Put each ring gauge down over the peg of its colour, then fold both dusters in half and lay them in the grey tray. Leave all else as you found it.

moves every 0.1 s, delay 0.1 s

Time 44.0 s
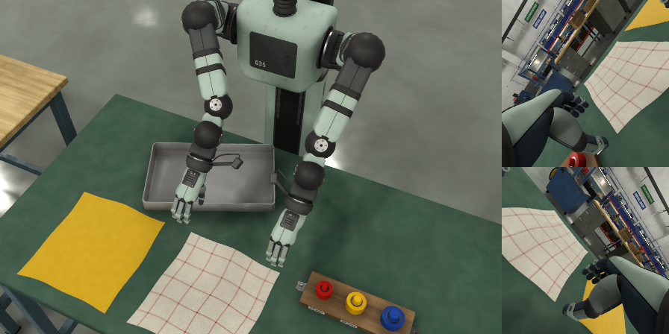C550 R462765430496600491454490412058t513504604i517575605m503575605r489575602e467684517 L516765402495599490546511588059t513497604i518425605m504425605r489425603e561678477

hold
hold
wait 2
R498499502 L499499501
hold
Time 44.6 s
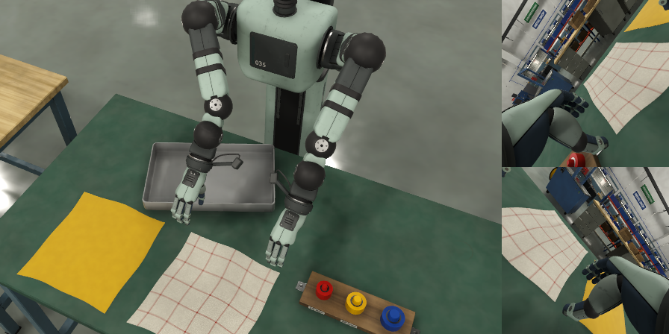C550 R462765430496600491454490412058t513504604i518575605m503575605r489575602e467684517 L516765402495599491546511588059t513497604i518425605m504425605r489425603e561678477

hold
hold
R500504500 L498504501
R500511496 L496510499500499499500
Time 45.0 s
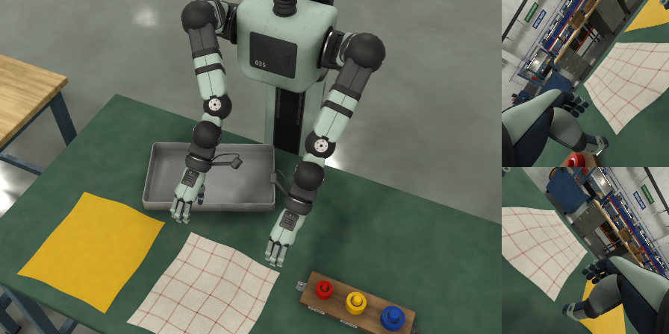C550 R462765430496599491454490412058t513504604i518575605m503575605r489575602e467684517 L515766402495599491546511588059t513497604i518425605m504425605r489425603e561678477

R500521491501499500500 L491519496501499499500
R499528487 L488526493502499499500
R499532485501499499500e496536483 L488530493
R501531487501499499500e496537485 L489529494501499500500
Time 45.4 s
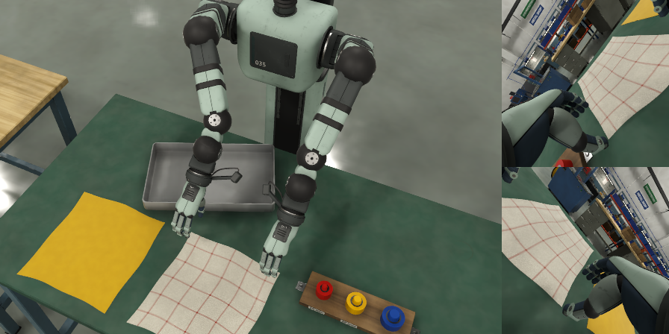C550 R462776425496600493455491411058t513504604i518575605m503575605r489575602e468692513 L512775399497600493545508589059t513497604i518425605m504425605r489425603e556684474

R499527492e498532489 L493526497
R500523497e500526492 L497522499500500500500
R499517500500500500500e501519495 L498516500
R499512500 L499511501
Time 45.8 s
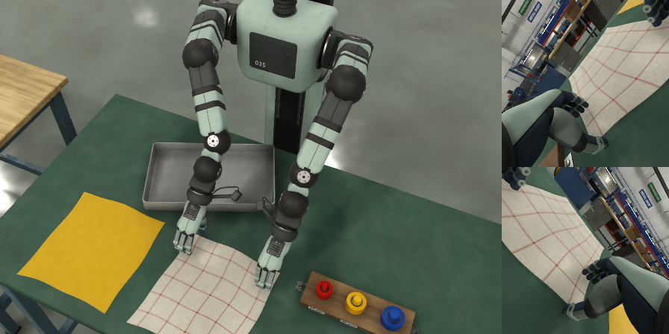C550 R462787421496600493455493411059t512503604i517575605m503575605r489575602e467705508 L509787397497600494545507589059t513497604i518425605m504425605r489425603e552694469

R500510502t500502500 L499506501
R500511502 Lt500499501
Rt500503501
hold
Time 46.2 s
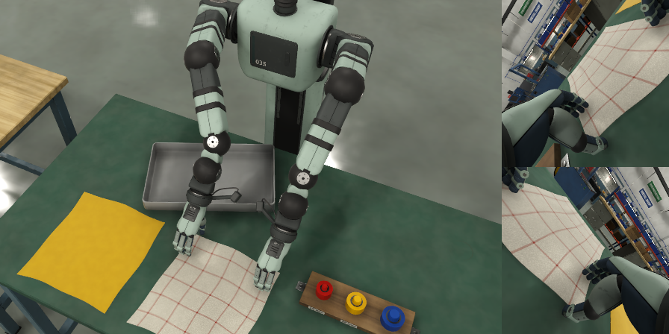C550 R461788421497600494455493411060t513502604i517575605m503575605r489575602e467707507 L509787398496600493545507589059t512497604i518425605m504425605r489425603e551696468

R500510502t500505501i500499500m500498500r500499500 Lt500497500i500502500m500502500r501501499
R500509501501499500500t500508500i500495500m500495500r500495500 L500507500502500499500t501494500i500506500m500505500r501504499
R499507500502499499500t500511500i500492500m500492500r500492500 L500507499503500498500t501490500i500509500m500508500r500508500
R498506499t500513500i500490500m500490500r500490500 L499507498t501487500i500510500m500510500r500510500
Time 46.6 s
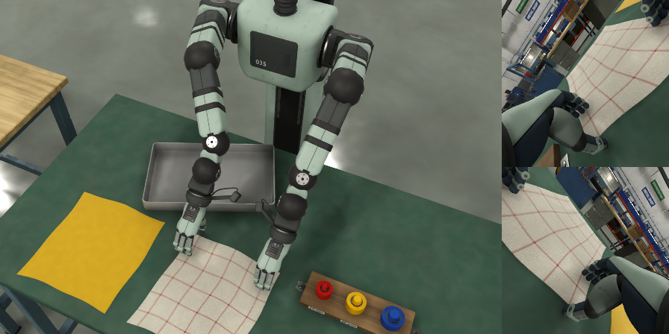C550 R462788421499600496455496411056t512503604i517572605m503571605r489573602e467707507 L509788397498600496545505589055t512497604i518429605m504429605r490428602e551697468

R497506498t500514500i500490500m500489500r500489500 L499506498i500511500m500511500r500511500
R497505497t500514500i500489500m500488500r500489500 L499506497i500511500m500512500r500511500
R497505497i500494500m500494500r500495500 L499506497t501487500i500505500m500506499r500505500
R498505497498500501500i500495500m500495499r500495500 L499506498499500500500t500487500i500504500m500504499r500504500
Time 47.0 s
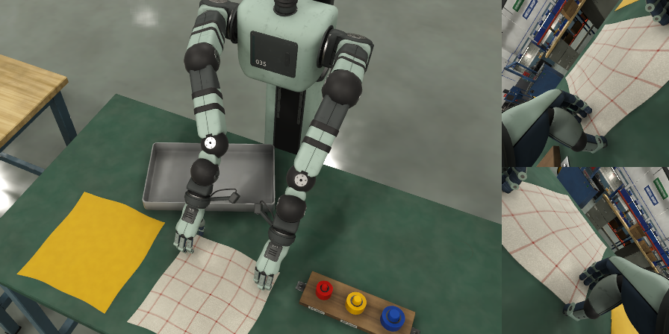C550 R461788420499600497455497411042t512505604i517559606m503560606r489559602e467709507 L508788396498600497545504589041t512494604i518442605m504438606r490441602e550698468

R498505498t500513500 L499506498498500501500m500500499
R497505497497501502500 L499505497497500501500
R497505496496501503500t501514500 L499505496496499502500t501487500
R497505497496500502500t501514500 L499505496496499502500
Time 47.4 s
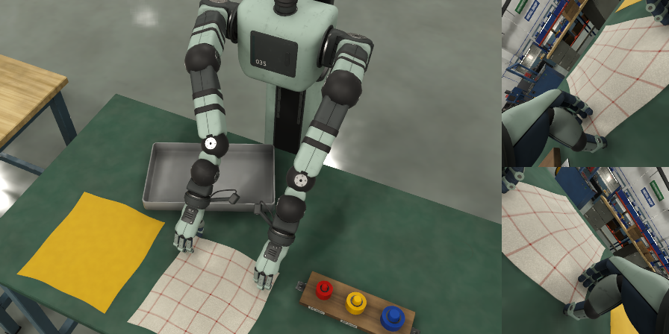C550 R461788419497600494455493411039t512504605i517556606m503556605r489556602e467709507 L508788396497600495545506589040t512495605i518445605m504439605r490444602e550699468

R497505497496500502500t501514500 L499505496496500502500
R497505496496500503500 L498505496495500502500
R497504497496500503500 L499504496495500502500
R497505497 L499505496t501488500
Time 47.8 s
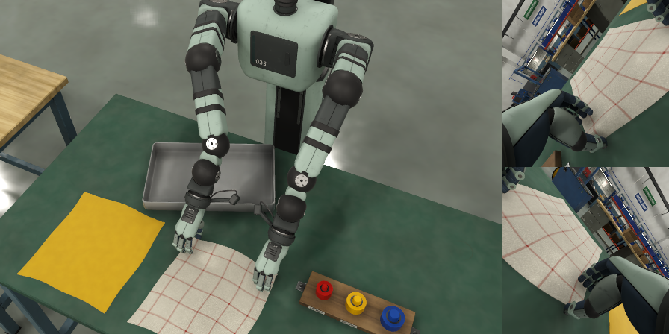C550 R460787418495599490456488411037t512506605i517556606m503556605r489556602e467709507 L507787395495599490544512589041t511495605i518445605m504439605r490444602e550699468

R497505496t501513500 L499505496t501488499
R497505497t501515500 L499505497t501487499
L499505497
Rt501512499i500495499m500498500r500498500 Lt501486500
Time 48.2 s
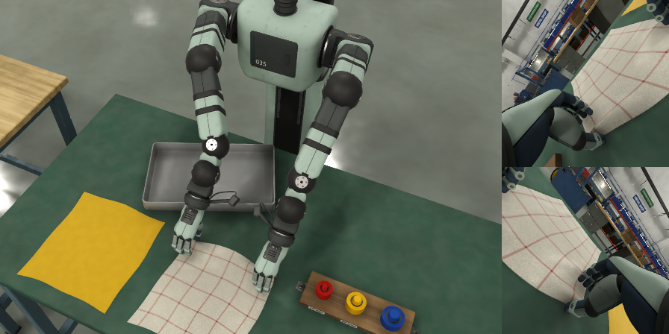C550 R460787417494599489456487411035t512508605i517556606m503556605r489556602e468710507 L507787393494599488545513589036t512490605i518445605m504439605r490444602e550699468

R498505499t503530493i500484495m501492498r500495500 Lt502482497i499509497m500504499r500503500
Rt505544484i499477491m501488496r500493500 Lt503467491i499518494m500510498r500504500
Rt505542481i499478490m501487495r500493500 Lt505458481i499524490m500514496r500505500
Rt503521490i499487495m500491498r500492500 Li499518492m500512496r500506500
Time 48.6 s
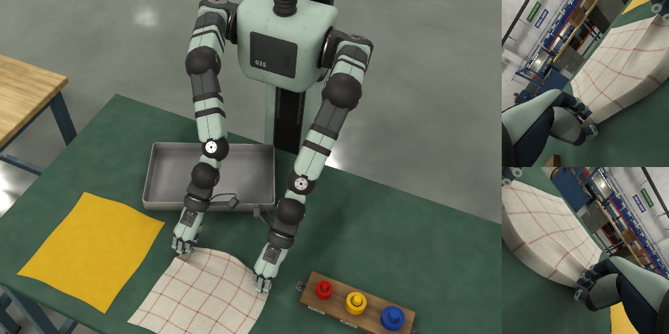C550 R459789416494599489455487411001t513532601i518543602m504547602r489550603e468711507 L506788393494599488545513589005t514468601i517456602m504445604r490447602e550699468

Rt502514495i498490497m500495500 Lt503479490i499515494m500508498r500506500
R499498503499500500500t502507498i500492498m500497500r500495499 Lt502487495i499513496m500502501r500506500
R499499502t502505499i502493499m500498501r500495499 Lt501493498i498511497r500505500
Rt502504499r500495500 Lt501495499i498511497m500501501r500505500
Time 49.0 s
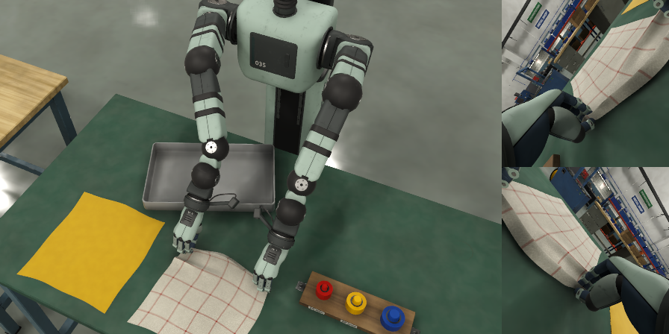C550 R459788417494599488456486412000t512531602i516543604m504545603r489543602e467710507 L507788393494599488544514589000t513465601i518455604m503453602r490454602e551699467

Rt501503500i500494499m500497500 Lt501496499i499510497m500501501r500504500
Rt501507498i499493498m500496499 Lt501493498i499511496m500502500r500503500
R501500502502500499500t503520492i498486494m500493497 L500500502502500499500t503479490i498518492m500506498r500503500
R501500502504500498500t505533481i498478488m501489494 L500500502504500498500t505469481i498525487m501509496
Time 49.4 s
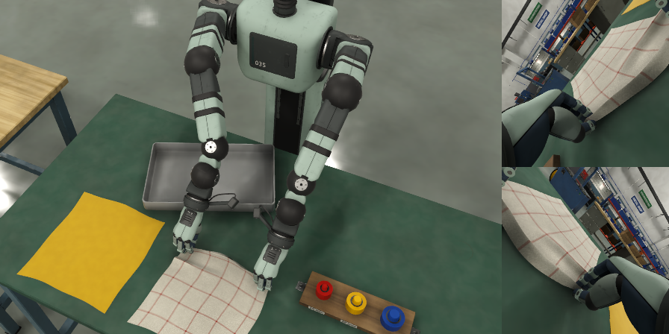C550 R459788416494599488455486412000t513529603i517541605m504543604r489539602e467709507 L507788393494599488544513589000t513467602i517456605m503454603r490458602e551699468

R500500502504500498500t506535479i497477487m501488494 L500500502503500498500t505468481m501509496
Rt506536479 L500500503502500499500t505468480i497526486m501509496r500502500
R499501502502500499500t506536478i496476486m503489495 L501501503502500499500t505468479i497526485m500510495
R500501503502500499500t506537478i496475485m502488494 L501501502502500499500t505467479i496528484m500511495
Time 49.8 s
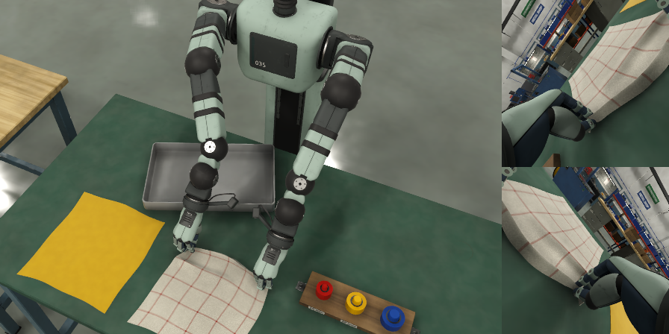C550 R459788417496600492455492411000t513531603i518541605m502541604r489539602e468710507 L507788393496600492545509589000t513466602i518457606m504455604r490461602e550699468

R500501503502500499500t506537477i496475484m502487493 L501501502502500498500m500512495
R500501503502500499500t506538476 L501501503502500498500t506466478
R500501503502500499500m501486492 L501500503502500499500i495528483
R500500503502500499500 L500499502502500499500
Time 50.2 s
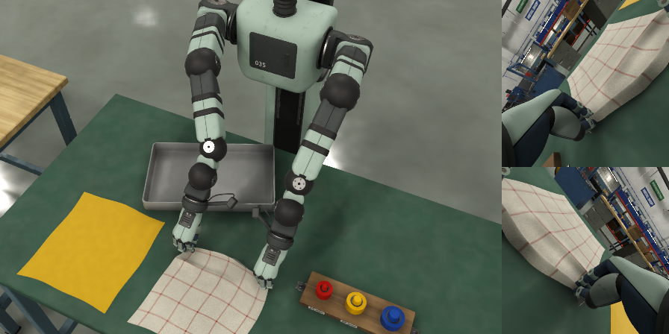C550 R459788417498600495455495411000t513531603i518541605m504540605r489539602e468711506 L507788393498600495544505589000t513466603i518457606m502459603r490462602e550699468

R500498502m501486492 L500498502t505465477
R499496502 L500495502t505465478m502508496
R499490501 L499490501
R498484500 L499484499m501509495
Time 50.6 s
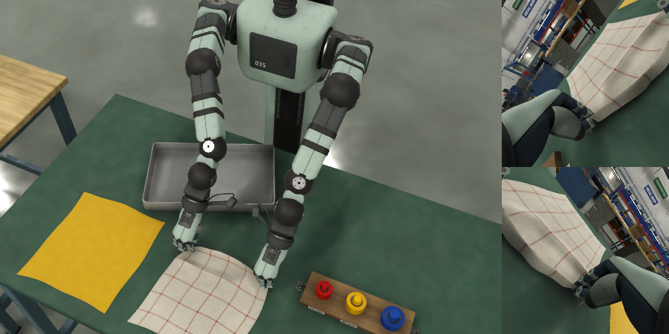C550 R459787417499600497455497411000t513531603i518541605m504539605r489539602e468711506 L507787394498600497544503589000t514466603i519457606m504459604r490462602e549699468

R498475499499500501500 L498475498499500500500m499511494
R497470499 L498470498t504465477
R498474500499500500500 L498473499499500501500
R498482500499500500500 L499482500t505464477
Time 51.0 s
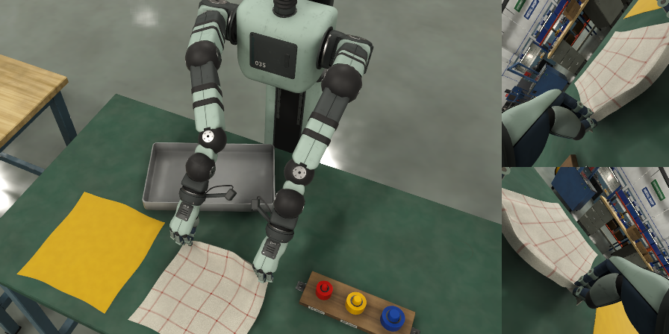C550 R459776416498600496455495411000t513531603i518541605m504539605r489539602e468706508 L507776392498600496544504589000t514466603i519457606m503459604r490462602e550694470

R499491501 L499491500
hold
L500500501499500500500
hold
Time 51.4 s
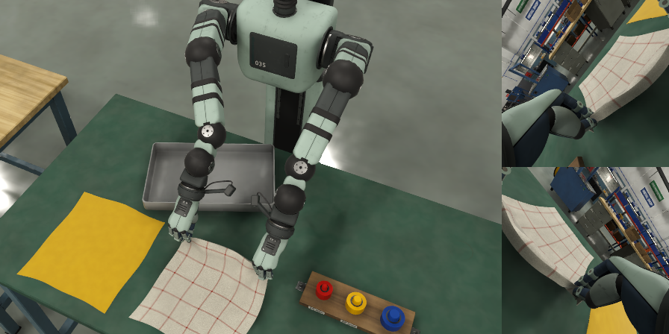C550 R458773415498600495455495411000t513531603i518541605m504539605r489539602e468704508 L506773392497600496544505589000t514465603i519456606m503459604r490462602e551692471

L500498502
hold
hold
hold
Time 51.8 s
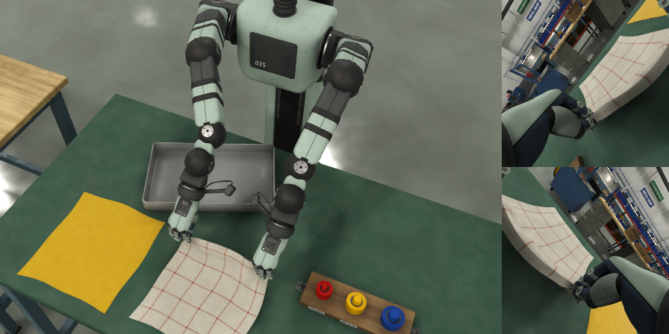C550 R459773415498600495455495411000t513531603i518541605m504539605r489539602e468704508 L506773392497600495544506589000t514465603i519456606m503459604r490462602e551691471

hold
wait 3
R498493502499500500500 L498493502
R495484502 L496484502499500500500
R492471503498500501500 L492471503497500501500
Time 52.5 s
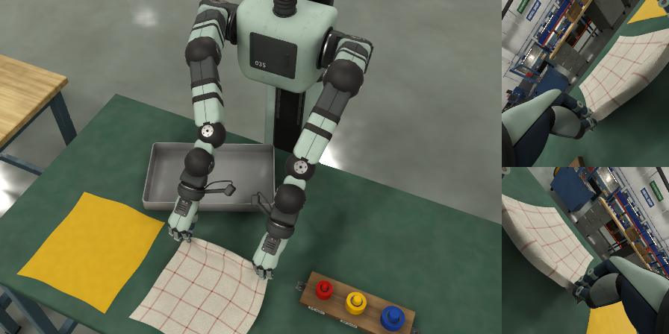C550 R458772415498600495455494411000t513531603i518541605m504539605r489539602e468703508 L506772392497600495544505589000t514465603i519456606m503459604r490462602e551691471

R489460504497500502500 L489460504496500502500
R487452505496500502500 L488452504496500502500
R486449505495500502500 L487449504496500502500
R485448504496500502500 L486447503496500502500
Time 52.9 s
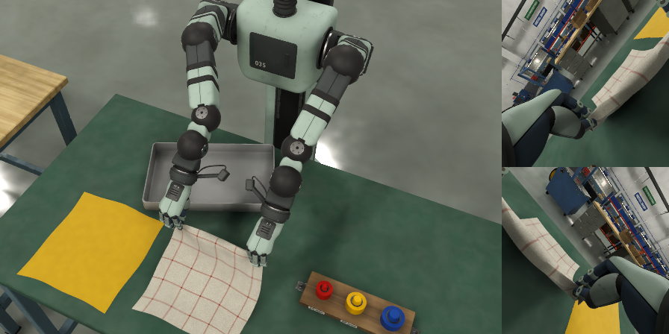C550 R454756416495599491455490411000t513531603i518541605m504539605r489539602e466693512 L502756392495599490544511589000t514465603i519456606m503459604r490462602e550683476

R485448504496500502500 L486448503496500502500
R486448503496500502500 L487448503496500502500
R486448504496500502500 L487448504496500502500
R487451508496500503500 L488451508495500502500
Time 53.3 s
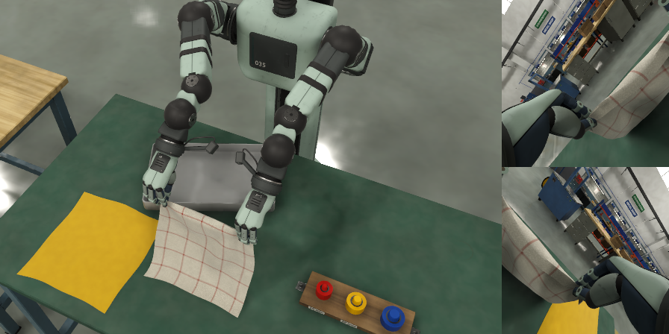C550 R447733416492598484456483412000t513531603i518541605m504539605r489539602e465684518 L496733393492598484544518588000t514465603i519456606m503459604r490462602e549676483

R489455514495500503500 L490455514495500502500
R496467528 L497466526
R502480540 L504480539
R507490549501500499500 L509490547
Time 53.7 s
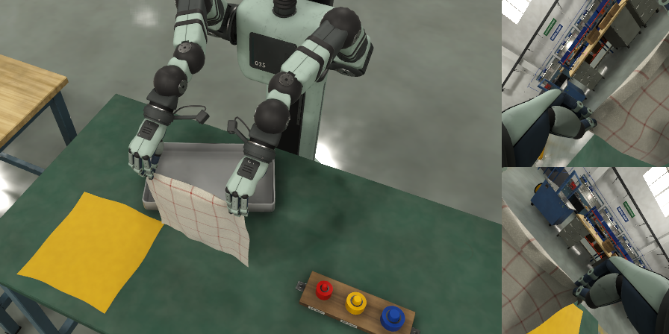C550 R443715422489597479457476413000t513531603i518541605m504538605r489539602e464673527 L492715398489597479543524587000t514465603i519456606m503459604r490462602e549668491

R510497553e487472541 L512496551501500499500
R510500553 L513500552
R510501552 L512501552501499499500e521483531
R510501553502500499500 L512501552e523487528
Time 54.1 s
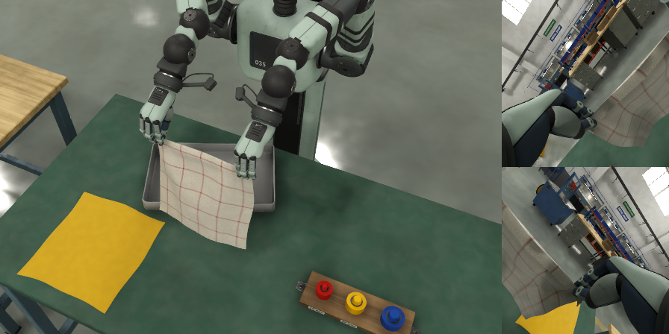C550 R447712444490597479457476413000t513531603i518541605m504539605r489539602e459659546 L496712420490597479544523587000t514465603i519456606m503459604r490462602e557657506

R510501553e484491539 L512500551502500500500e536494512
R510501550e474498532 L512499548502500500500e543502493
R509501543502500500500e472503525 L511499542e537506487
R506501531e478505515 L509500530501499499500e523506491
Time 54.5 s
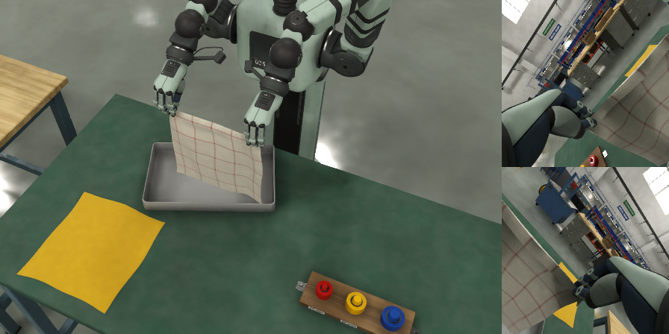C550 R452712467491597480457477413000t513531603i518541605m504539605r489539602e452655564 L500712443490598481544522587000t514465603i519456606m503459604r490462602e573654513

R503500520e484505508 L506500519e511504494
R501500510
L501500502
hold
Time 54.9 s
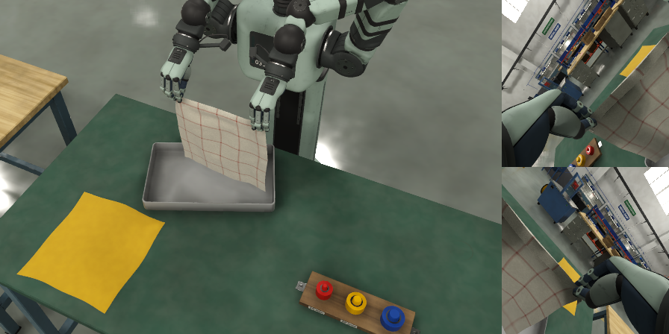C550 R454712477490598481457478412000t513531603i518541605m504539605r489539602e445656570 L503712453491598481543521588000t514465603i519456606m503459604r490462602e580655511

hold
L501499499500500500500
B500499501
B497492508
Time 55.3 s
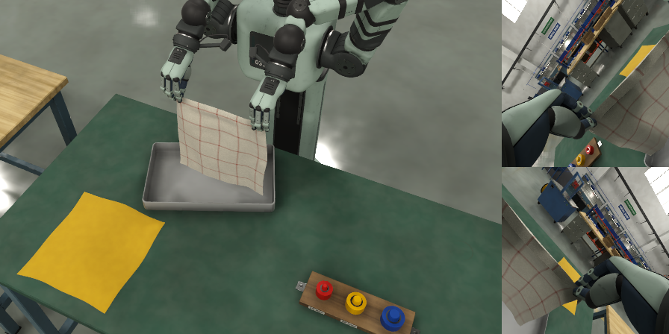C550 R454712477490598481457479412000t513531603i518541605m504539605r489539602e445656570 L503712453491598481544521588000t514465603i519456606m503459604r490462602e580655511

B493481519
B490469530
B487459539
B485450548
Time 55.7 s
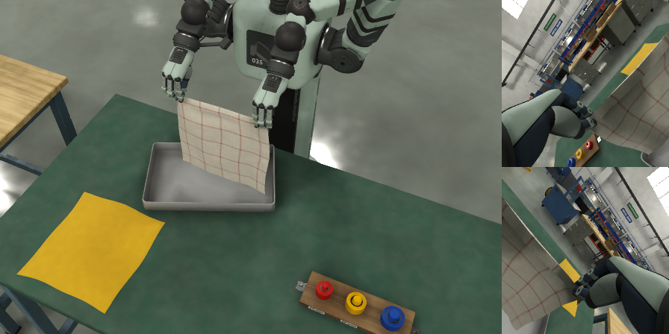C550 R455712478491598481462479410000t514531603i518541605m504539605r489539602e439656571 L504712457491598481539521590000t514465603i519456606m503459604r490462602e577655519

B484445553
B483442557
B482441558
B483442557
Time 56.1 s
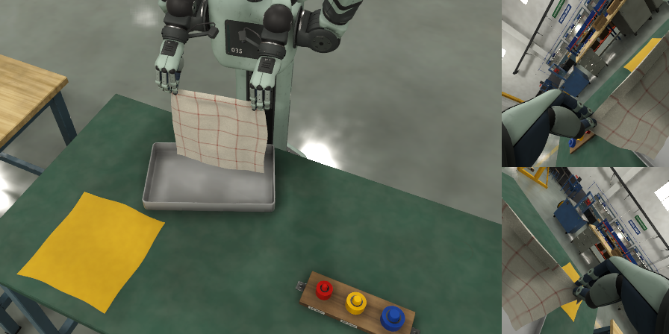C550 R450712484495598479477479405000t514531603i518541605m504539605r489539602e421656573 L503712471495598479524521595000t514465603i519456606m503459605r490462602e566655544

B484445553
B485453546
B487461538
B491471529
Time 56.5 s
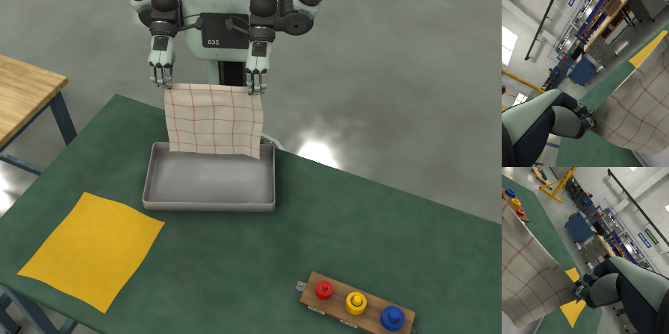C550 R446712489498598479492479403000t514532603i518541605m504538605r489539602e404656571 L500712485499598479508521597000t513465603i519456606m503459605r490462602e551655566

Li494529483 B494482518
hold
hold
hold
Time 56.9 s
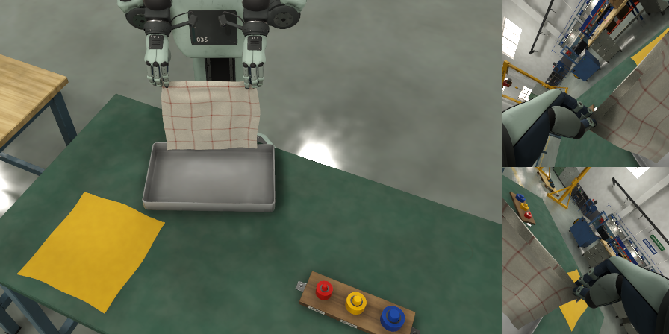C550 R444712490500598479498479402000t514532603i518541605m504538605r489539602e397656570 L498712489500598479502521598000t513465603i519456606m503459605r490462602e545655574

hold
hold
hold
hold
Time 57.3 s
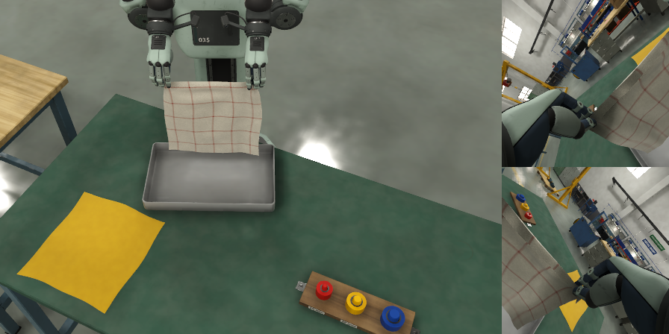C550 R445712490499598479498479402000t514532603i518541605m504538605r489539602e397656570 L499712489500598479502521598000t513465603i519456606m503459605r490462602e545655574

hold
R501499501500500500500 L501500501500500500500
hold
hold
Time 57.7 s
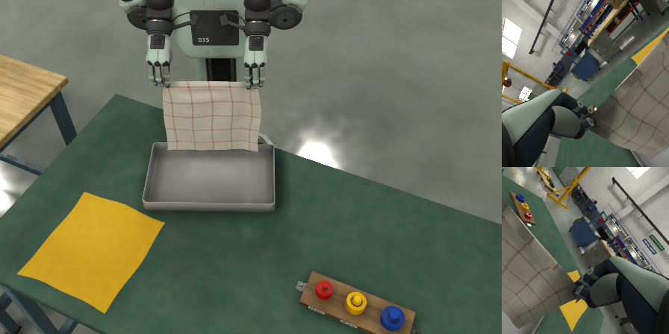C550 R445712490499598478498478402000t514532603i518541605m504538605r489539602e397656570 L499712489500598479503521598000t513465603i519456606m503459605r490462602e545655574

hold
hold
hold
hold
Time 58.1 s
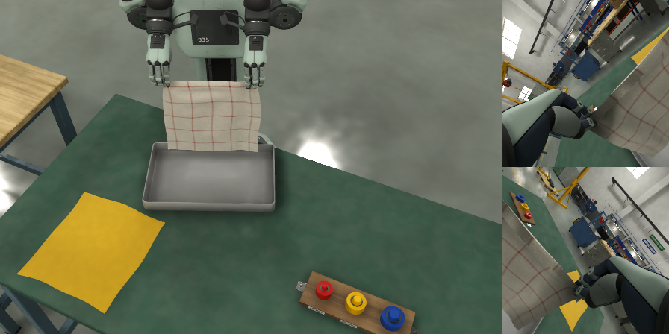C550 R445712490500598479498479402000t514532603i518541605m504538605r489539602e397656570 L499712489500598479503521598000t513465603i519456606m503459605r490462602e545655574

hold
hold
L500499501
hold
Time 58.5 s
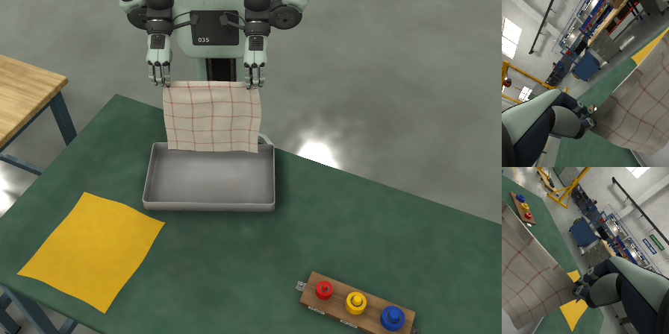C550 R445712490499598479498479402000t514532603i518541605m504538605r489539602e397656570 L499712489500598479503521598000t513465603i519456606m503459605r490462602e545655574

R499504501 L500503501
R499510502e494505489 L500509502e506505490
R499519501e490510479 L499519501e510509480
R498531498501500500500e490514473 L499531498e510513471
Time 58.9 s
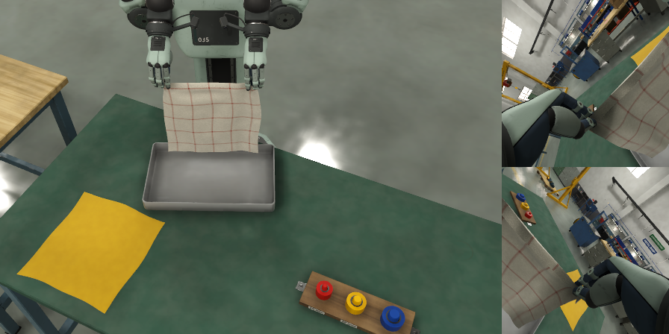C550 R445714491500598479498479402000t514532603i518541605m504538605r489539602e396657568 L499714489500598479502521598000t513465603i519456606m503459605r490462602e545656572

R498536489e496514471 L499535489e507517464
R499534476 L499533477e500517462
R499531467 L499530468e493516465
R499529464 L499529464500499501500e490517467
